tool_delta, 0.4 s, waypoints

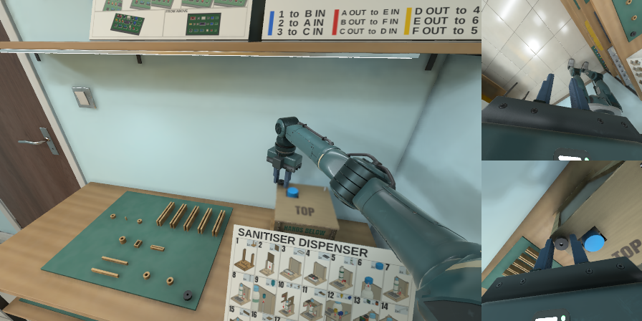R 146 443 614, 0 100 0, 72 0 -69, 32. L -433 245 22, 0 100 0, 91 0 41, 31. Base. Head -24 30. Camera 674, 0 50 87, 100 0 0

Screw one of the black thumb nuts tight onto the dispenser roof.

R500500501500500495468 L500500500499500500500 B501500500 E501501
